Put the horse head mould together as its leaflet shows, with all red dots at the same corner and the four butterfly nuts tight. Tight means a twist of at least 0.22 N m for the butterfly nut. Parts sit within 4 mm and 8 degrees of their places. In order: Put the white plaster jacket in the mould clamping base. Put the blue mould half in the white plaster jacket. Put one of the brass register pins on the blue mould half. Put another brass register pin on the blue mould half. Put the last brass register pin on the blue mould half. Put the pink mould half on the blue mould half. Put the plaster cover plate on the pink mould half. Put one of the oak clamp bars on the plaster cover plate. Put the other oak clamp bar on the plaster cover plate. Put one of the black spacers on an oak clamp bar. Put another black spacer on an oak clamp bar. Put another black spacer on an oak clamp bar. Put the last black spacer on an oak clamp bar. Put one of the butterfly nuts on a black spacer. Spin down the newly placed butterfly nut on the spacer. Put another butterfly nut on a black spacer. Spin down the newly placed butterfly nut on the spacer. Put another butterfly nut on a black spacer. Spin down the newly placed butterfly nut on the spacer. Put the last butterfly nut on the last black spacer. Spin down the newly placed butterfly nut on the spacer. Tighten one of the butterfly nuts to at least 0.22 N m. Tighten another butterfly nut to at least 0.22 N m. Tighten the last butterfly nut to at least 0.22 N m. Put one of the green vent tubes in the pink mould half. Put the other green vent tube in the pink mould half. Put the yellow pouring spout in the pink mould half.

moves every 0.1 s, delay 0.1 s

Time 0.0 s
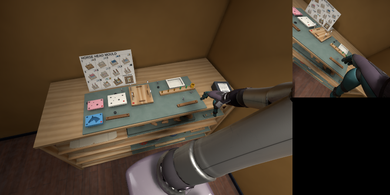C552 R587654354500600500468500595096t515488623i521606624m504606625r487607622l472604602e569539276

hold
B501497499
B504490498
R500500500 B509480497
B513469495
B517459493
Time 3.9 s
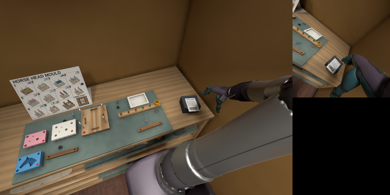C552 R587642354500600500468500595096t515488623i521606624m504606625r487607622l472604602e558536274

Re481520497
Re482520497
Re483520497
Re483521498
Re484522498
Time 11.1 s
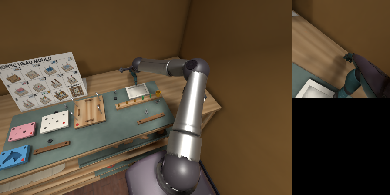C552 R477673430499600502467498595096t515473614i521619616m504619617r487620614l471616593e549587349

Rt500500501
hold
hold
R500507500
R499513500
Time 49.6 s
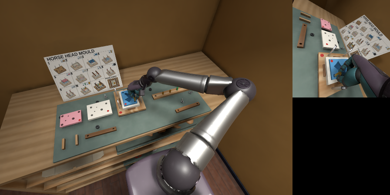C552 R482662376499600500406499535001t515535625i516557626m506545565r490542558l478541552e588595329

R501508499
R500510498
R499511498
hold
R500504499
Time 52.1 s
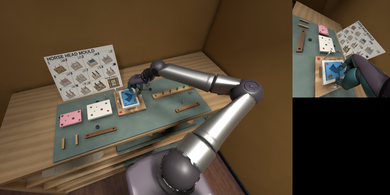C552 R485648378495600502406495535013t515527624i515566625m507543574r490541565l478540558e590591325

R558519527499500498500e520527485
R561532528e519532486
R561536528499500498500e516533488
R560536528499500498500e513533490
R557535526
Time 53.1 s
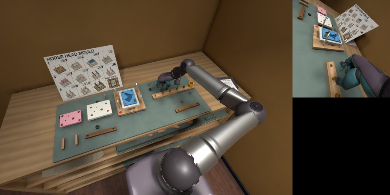C552 R529667399499600500406499535013t515527624i515566625m507543574r490540566l479539559e600613316

hold
R500500499
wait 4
R498499498
hold
hold
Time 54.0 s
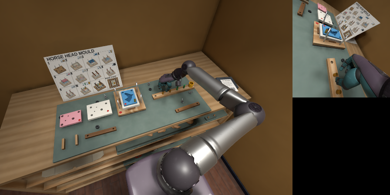C552 R530669399500600500406500535013t515527624i515566625m507543574r490540566l479539559e600613316

hold
hold
R499502499
R499505499
R499507499
R499507499e500508501
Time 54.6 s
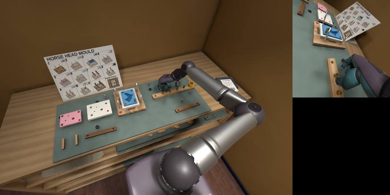C552 R529670399500600500406500535013t515527624i515566625m507543574r490540566l479539559e600613316

R499508499
R499510499
R500511499
R500510499
hold
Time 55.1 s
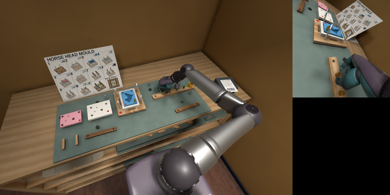C552 R529675399500600500406500535013t515527624i515566625m507543574r490540566l479539559e600617317

hold
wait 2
Rt500505500i500495500
hold
Rt500505500i500495500
Rt500505500i501494500
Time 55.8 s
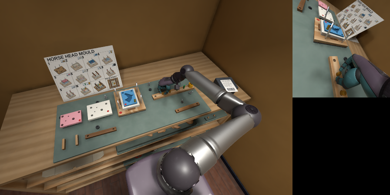C552 R529676399500600500406500535007t515531624i515562626m507543574r490540566l479539559e600618317

Rt500504500i501495500
Rt500504500i501494500
Rt500501499i500498499
Rt500505498i500494498m500500499r500500499l500500499
Rt501508497i501493497m500500497r500500497l500500497
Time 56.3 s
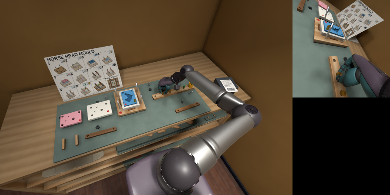C552 R529676399500600500406500535001t515534625i516558626m507543574r490540566l479539559e600618317

hold
R499496499m500500497r500500497
R499489499t500507498m500500497r500500497l501501498
R499478499i501493498m500500497l501501498
R500467498m500500497r500500497l501501498e501485498
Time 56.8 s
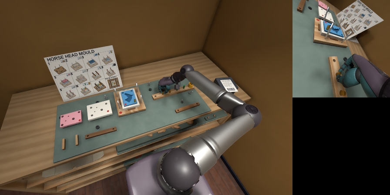C552 R529675399500600500406500535001t515535624i516558625m507543570r490540562l479540556e600617317

R496455498m500500497r500501497l500500498e499479500
R490444499e496474503
R475443499m500500497l500501498e490469510
R457450499e483469518
R441461499m500501498r500501499e476470525
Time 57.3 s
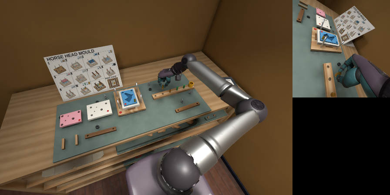C552 R525654399500600500406500535001t515535624i516558625m507544566r490541558l478541553e598604319

R432470499e471473529
R428475499e466476532
R427478498e463479532
R427483498e460482532
R427492499e458485531
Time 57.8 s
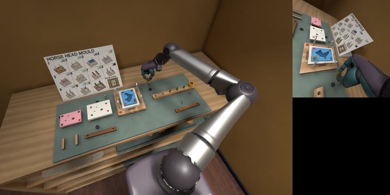C552 R496642399500600499406500535001t515535624i516558625m507545564r490542558l479541552e584594332

R437509499e463496528
R456530499e474508522
R476544499e488518514
R491546498e496521509
R497539498
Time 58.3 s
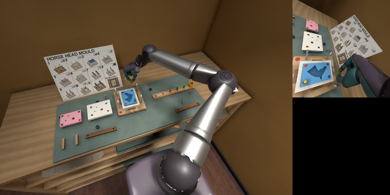C552 R476649399500600499406500535001t515535624i516558625m507545564r490542558l479541552e574594340

R500530498
R500519499
R500510499
hold
Rt502506499r500501499
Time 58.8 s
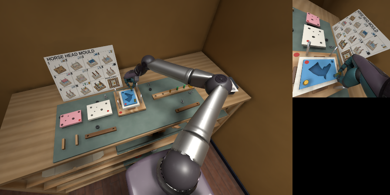C552 R475661399500600500406500535001t515535624i516558625m507545564r490542558l479541552e574600341

hold
hold
hold
hold
R501499499
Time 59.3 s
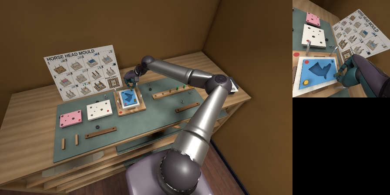C552 R475661399500600500406500535001t516535624i516557625m507545564r490542557l479541552e574600341

Rt500507498
hold
R501499499
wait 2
R500502499501500500500
R500504499
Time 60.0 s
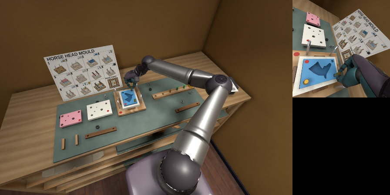C552 R476661399500600500406500535001t516535624i516557625m507545564r490542557l479541552e574600341

R500507499
R500508499
R500510499
R500511499
R500508499
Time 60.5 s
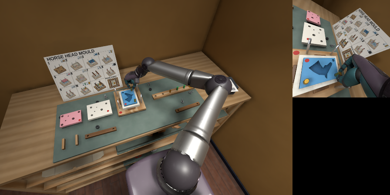C552 R475664399500600500406500535001t516535624i516557625m507545564r490542557l479541552e574601341

hold
hold
hold
Rt500503499i500497499
Rt501500500i500499500
Rt500498500i500502500
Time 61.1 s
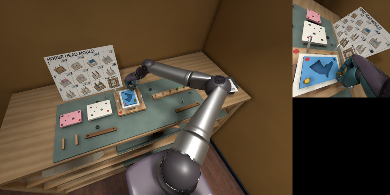C552 R475667399500600500406500535001t516535624i516557625m507545564r490542557l479541552e574602342

Rt500496500i500504500
Rt499492500i499508500m500500502r500499502l500499502
Rt499494500i499508500m500498504r500497503l500498503
Ri499505500m500498505r500498506l501498503
Rm500500503l501498503
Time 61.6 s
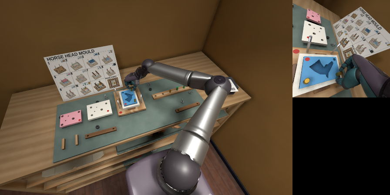C552 R475667399500600500406500535012t515528625i515565626m507544566r490541559l478540553e574602342

Rm500500502r500500504l501499503
Rm500500502r500501503l500500502
R500494499t500501500r500500502l500500502
R500484499m499500502r500500502e500496499
R501467499m499500502l500500502e500487497
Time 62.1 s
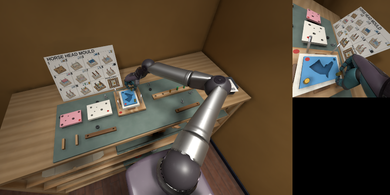C552 R475666399500600500406500535013t515527625i515567626m507543570r490540565l479539558e574601341

R502450499m500500502e500480495
R514446500500501500500m500500502e508476488
R534455501500504500500e520484481
R555475502500506500500m500501502
R568495503500507500500
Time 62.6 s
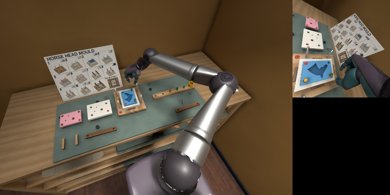C552 R480649400500600501407500536012t515528625i515567626m506543573r490540566l479539559e577594338

R573509503500508500500e539510467
R574516504499508500500e537514467
R574518504499508500500e534517467
R574518504499508500500e530516468
R574519503500508499500e528517467
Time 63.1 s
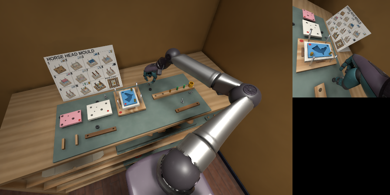C552 R512652402499600500412499548012t515528625i515567626m507543574r490540566l479539559e595599321

R574520503500508499500e525518468
R566524503500508499500
R552530503500506500500
R533532501500504500500
R517530500
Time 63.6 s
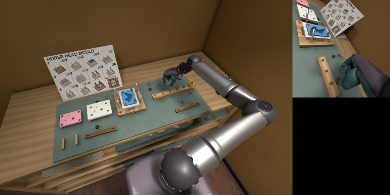C552 R538660403500600500417500556012t515528625i515567626m507543574r490540566l479539559e602605312

R506521499
R501512498
hold
hold
R499499499
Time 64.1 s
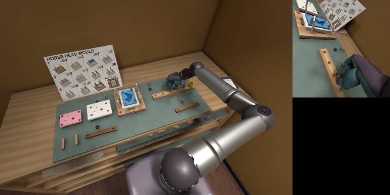C552 R543669404500600500418500558012t515528625i515567626m507543574r490540566l479539559e604609310

hold
R499499499
R499502499
R499505499e500506501
R499508499e500507501
R499510499e500508501
R499512499e500508501
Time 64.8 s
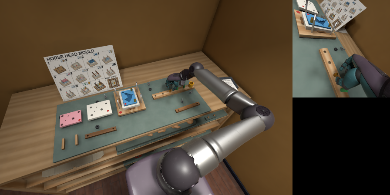C552 R542671404500600500418500558012t515528625i515567626m507543574r490540566l479539559e604611311

R499513498
R499510498
hold
R500501499
hold
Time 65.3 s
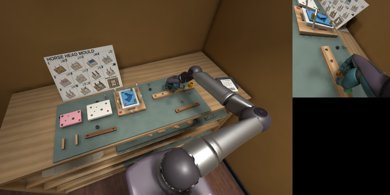C552 R542676404500600500418500558012t515528625i515567626m507543574r490540566l479539559e604614311

hold
Rt500505500i500494500
hold
Rt500505500i501494500
Rt500505500i501494500
Rt500505500i501494500
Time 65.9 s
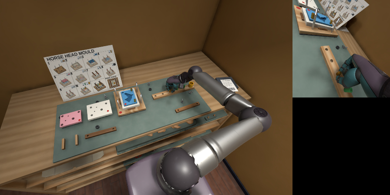C552 R542676404500600500418500558004t515533625i516561626m507544574r490540566l479539559e604614311

Rt500505500i501494500
Rt500502499i500497499
Rt501506498i501493497m500500498r500500498l500500499
R500495499t501507497i501492496m500500497r500500497l501500497
R499488499t501509497i502491497
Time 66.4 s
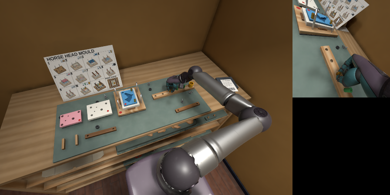C552 R542676404500600500418500558001t515535625i516557625m507544573r490540564l479539558e604614311

R499476499i501492498m500500497r500500497
R499465499m500500497r500500497l500500497
R491456498m500500497e498478500
R475452496t500508498i501491497m500500497r500500497e494474505
R455455494m500500497l500501498e488471513
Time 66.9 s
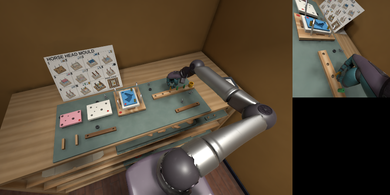C552 R541664404500600500418500558000t515535624i516557626m507544569r491540561l479539555e603608310

R438465492e483469519
R427476490m500500497r499501499e477469525
R423482490e473471528
R422485490t501508498m500501498r499501499l500501499e469473530
R422485490e465474531
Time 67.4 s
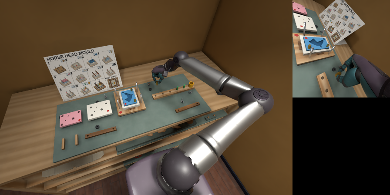C552 R514651401500600500418500558001t515535624i516557626m507544565r490541559l479540553e596595318

R421485490e461475532
R421484490r500502499e456474532
R421486490e452476531
R421488490e448478530
R428498490e450486528
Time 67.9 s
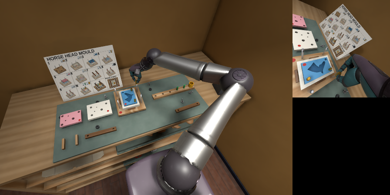C552 R481646397500600500418500558001t515535625i516557626m507545564r490543557l478541552e580584332

R440515492e456495525
R459530494e468505521
R479539496e481511515
R492537498e492513510
R499531498
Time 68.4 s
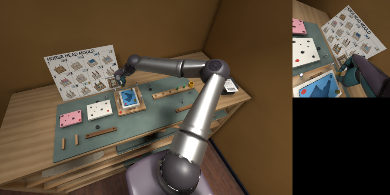C552 R461654395500600500418500558001t515535625i516557626m507545564r490543557l478541552e563582342

R500520499
R501510499
hold
hold
hold
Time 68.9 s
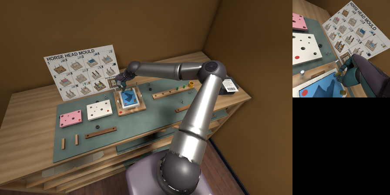C552 R461661395500600500418500558001t515535625i516557626m507545564r490543557l478541552e562585343

R501502499500500501500
R502504500500500503500
R502507500
R501508500
R500510499
R500510498
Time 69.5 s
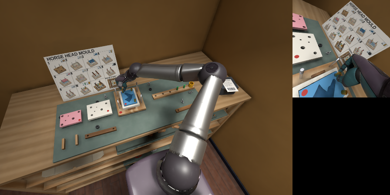C552 R461664395497600500418498558001t515535625i516557626m507545564r490543557l478541552e563587344

R500507499
R500503499
hold
R501500499
hold
hold
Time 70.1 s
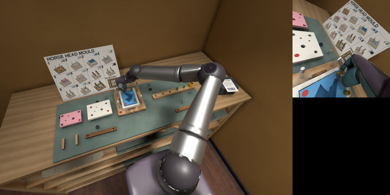C552 R461666395497600500418498558001t515535625i516557626m507545564r490543557l478541552e563588344

hold
Rt501506498i501494498
Rt500502499i500498499
R500499499t500499500i500501500
Rt500497500i500503500
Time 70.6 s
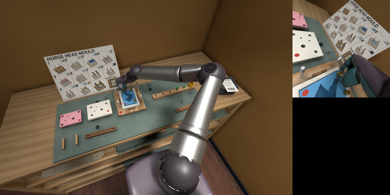C552 R461666395497600500418498558001t515535624i516557626m507545564r490543557l478541552e563588344

Rt500495500i499505500
Rt500483499i499518499m500500502r500500502l500499503
Rt500474500i499526500m500497505r500497504
Rt500468500i499534499m500499504r500497504
Rt500468499i500531498m499500506r500499503l501498503
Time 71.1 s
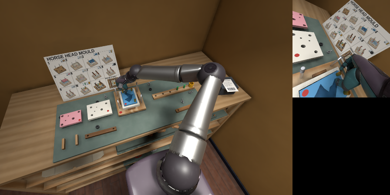C552 R461666395497600500418498558024t515520624i515574626m507544566r490542559l478540554e563588344

Rm499501506r500500502l501498503
Ri501510498r500500502l501499503
Rr500500502
Rr500500502
Rr500500502l500501501
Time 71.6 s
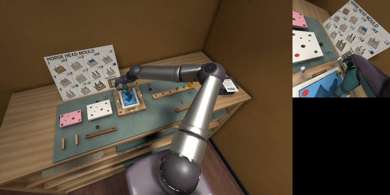C552 R461666395497600500418498558072t515488623i515606623m506544574r490540564l479538558e563588344

Rr500500502
Rl500501501
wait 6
R500497499
R500488499
R500474499e503494496
R501455499e505487492
R498441497500501500500e502479490
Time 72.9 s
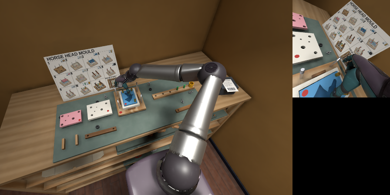C552 R461662395497600500418498558072t515488623i515606623m506544574r490540566l478539559e564585343

R483440489500504500500e488467490
R466452478500508500500e471460493
R448478468500512499500e452460497
R438502462499514499500e438464501
R434519459499515499500e428473503
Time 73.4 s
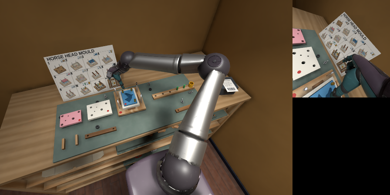C552 R452643389498600500423498564072t515488623i515606623m506544574r490540566l478539559e556573340

R434525458500516500500e424483504
R434526458501516500500e422493504
R434526458501516500500e421503503
R433526459500516500500e419511501
R434526458500516500500e418518498
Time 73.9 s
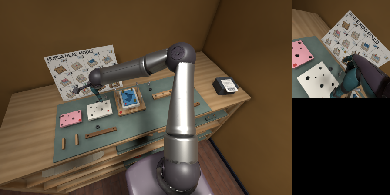C552 R425653372499600500439500579072t515488623i515606623m506544574r490540566l478539559e525566342

R434526458500516500500e418523493
R436526459501516500500e419528488
R442525463501514499500e427531485
R451523468500512499500
R466520477500508500500
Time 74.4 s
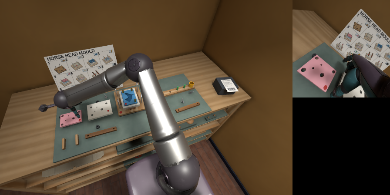C552 R397664356500600500459500591072t515488623i515606623m506544574r490540566l478539559e492576339

R479518485500505500500
R491512493
hold
R500501499
hold
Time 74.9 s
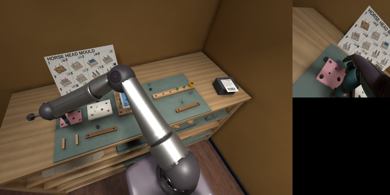C552 R387671349501600499466501594072t515488623i515606623m506544574r490540566l478539559e480583335

hold
R501499499
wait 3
Ri501500500m500500503
Ri504500501m499503520
Ri507500501m499519540
Ri507500501m500549546
Rm501559531
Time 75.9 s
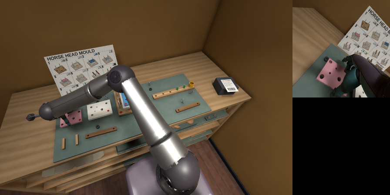C552 R387671349500600499466501594073t515488623i519606624m505546594r490540566l478539559e480583335

Rm501540511
Rm501522501
hold
Rm500505500
hold
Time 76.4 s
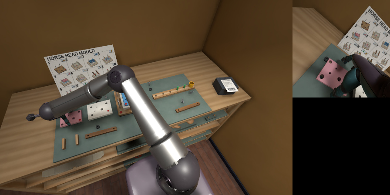C552 R387671349500600499466501594096t515488623i523606624m506605626r490540566l478539559e480583335

R501502499
R501506499
R502509499500501500500
R502509500
R501510500
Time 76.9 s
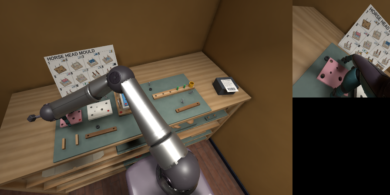C552 R387674349501600499467501594096t515488623i523606624m506607625r490540566l478539559e479584335

R501511499
R501509499
R502505499
hold
hold
